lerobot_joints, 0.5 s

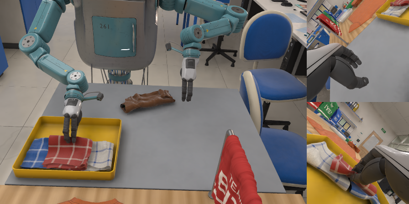R joints 62 17 -75 75 -16 -55 85, 691 -74 47, 56 1 -83, 83 1 56, 0, tips 13 33 125, 21 48 125, 4 49 126. L joints 65 72 -64 126 46 -67 58, 485 306 113, 3 0 -100, -100 -1 -3, 40, tips 15 -19 124, 21 -74 126, 4 -74 126. Torso joints 270. Base. Camera 1390 174 685, -83 1 -56, -2 100 5
{"right_j1.pos": 62.4, "right_j2.pos": 17.2, "right_j3.pos": -75.1, "right_j4.pos": 75.0, "right_j5.pos": -16.0, "right_j6.pos": -54.6, "right_j7.pos": 84.7, "right_grip.pos": 0, "right_thumb_x.pos": 13.2, "right_thumb_y.pos": 33.4, "right_thumb_z.pos": 125.4, "right_index_x.pos": 20.7, "right_index_y.pos": 47.7, "right_index_z.pos": 124.7, "right_middle_x.pos": 3.6, "right_middle_y.pos": 49.1, "right_middle_z.pos": 125.9, "left_j1.pos": 64.7, "left_j2.pos": 72.4, "left_j3.pos": -64.4, "left_j4.pos": 125.8, "left_j5.pos": 45.7, "left_j6.pos": -67.0, "left_j7.pos": 58.3, "left_grip.pos": 41, "left_thumb_x.pos": 15.1, "left_thumb_y.pos": -19.2, "left_thumb_z.pos": 124.0, "left_index_x.pos": 21.0, "left_index_y.pos": -74.2, "left_index_z.pos": 125.6, "left_middle_x.pos": 4.1, "left_middle_y.pos": -74.0, "left_middle_z.pos": 125.5, "t1.pos": 269.6, "forward.pos": 0.0, "left.pos": 0.0, "turn_left.pos": 0.0}

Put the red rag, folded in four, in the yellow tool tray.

{"right_j1.pos": 63.2, "right_j2.pos": 15.8, "right_j3.pos": -74.8, "right_j4.pos": 71.5, "right_j5.pos": -15.8, "right_j6.pos": -52.5, "right_j7.pos": 84.6, "right_grip.pos": 0, "right_thumb_x.pos": 16.7, "right_thumb_y.pos": 54.8, "right_thumb_z.pos": 118.6, "right_index_x.pos": 19.5, "right_index_y.pos": 36.2, "right_index_z.pos": 120.3, "right_middle_x.pos": 4.4, "right_middle_y.pos": 42.7, "right_middle_z.pos": 122.6, "left_j1.pos": 64.7, "left_j2.pos": 72.4, "left_j3.pos": -64.4, "left_j4.pos": 125.8, "left_j5.pos": 45.7, "left_j6.pos": -67.0, "left_j7.pos": 58.3, "left_grip.pos": 41, "left_thumb_x.pos": 15.2, "left_thumb_y.pos": -18.5, "left_thumb_z.pos": 123.8, "left_index_x.pos": 20.7, "left_index_y.pos": -74.6, "left_index_z.pos": 125.1, "left_middle_x.pos": 4.2, "left_middle_y.pos": -74.1, "left_middle_z.pos": 125.5, "t1.pos": 269.6, "forward.pos": -0.1, "left.pos": 0.0, "turn_left.pos": 0.0}
